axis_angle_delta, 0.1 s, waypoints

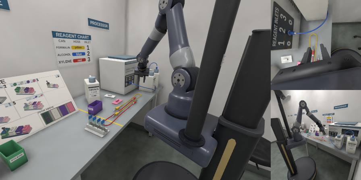R 489 -157 170, 29 -35 -89, -80 -60 -3, 32. Base. Camera -163 557 447, 66 -66 -35, -69 -72 5

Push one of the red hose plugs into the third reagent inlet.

position: -1.2 5.4 -3.0; rotation: 0.09 0.08 -0.99 2.6
base: 0.0 0.0 0.0
